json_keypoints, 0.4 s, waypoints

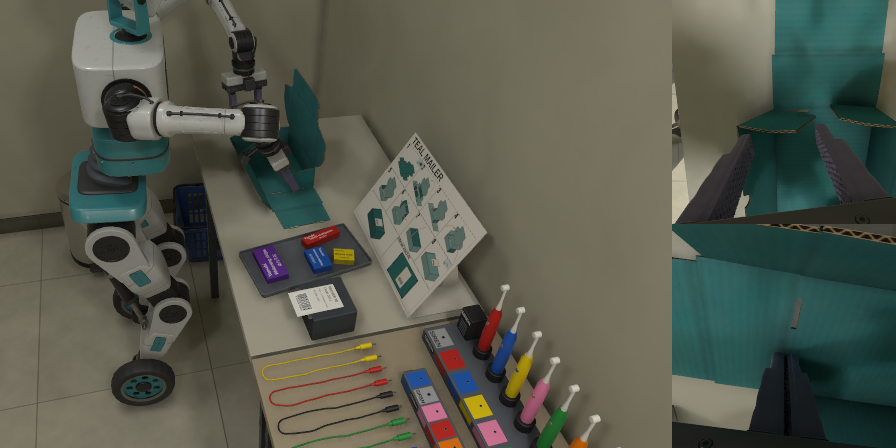R 486 -81 819, 44 7 -89, -15 99 0, 2. L 374 141 910, 4 -11 -99, 96 28 0, 66. Base. Camera 138 -1569 1997, 24 72 -65, 97 -24 9
{"right": {"points": [432.8, -89.0, 926.1, 487.5, -91.9, 818.7, 484.1, -69.9, 818.7]}, "left": {"points": [370.1, 154.8, 1029.2, 415.6, 153.3, 910.2, 333.3, 129.3, 909.9]}, "base": [0.0, 0.0, 0.000]}

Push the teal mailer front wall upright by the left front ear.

{"right": {"points": [435.9, -91.2, 910.1, 487.4, -93.3, 801.2, 484.3, -73.6, 801.2]}, "left": {"points": [369.0, 152.8, 1017.9, 412.9, 147.2, 898.4, 328.2, 133.5, 898.7]}, "base": [0.0, -0.1, 0.000]}
